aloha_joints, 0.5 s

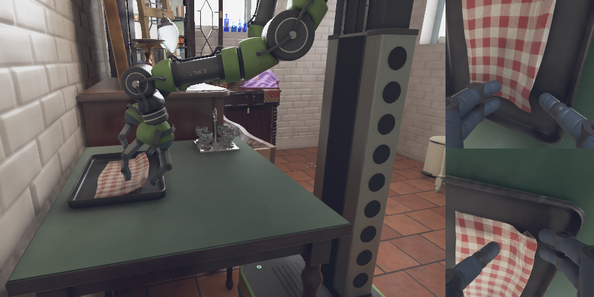R joints -3 8 73 28 -38 155, 590 -135 38, 8 20 -98, -96 -26 -14, 46, tips 0 -33 145, 12 31 146, -12 31 146. L joints -15 21 59 5 -98 15, 584 91 40, 37 0 -93, -93 0 -37, 46, tips 0 32 145, 12 -31 147, -12 -31 147. Torso joints 724. Base. Camera 567 803 320, -25 -92 -29, -96 26 0
[-0.262, 0.371, 1.030, 0.080, -1.708, 0.257, 0.36, 0.000, 0.032, 0.145, 0.012, -0.031, 0.147, -0.012, -0.031, 0.147, -0.051, 0.139, 1.270, 0.495, -0.655, 2.702, 0.37, 0.000, -0.033, 0.145, 0.012, 0.031, 0.146, -0.012, 0.031, 0.146, 0.724, 0.000, 0.000, 0.000]

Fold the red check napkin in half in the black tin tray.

[-0.262, 0.298, 1.230, 0.077, -1.808, 0.266, 0.36, 0.000, 0.032, 0.145, 0.012, -0.031, 0.147, -0.012, -0.031, 0.147, -0.048, 0.092, 1.420, 0.443, -0.749, 2.768, 0.37, 0.000, -0.033, 0.145, 0.012, 0.031, 0.146, -0.012, 0.031, 0.146, 0.724, 0.000, 0.000, 0.000]
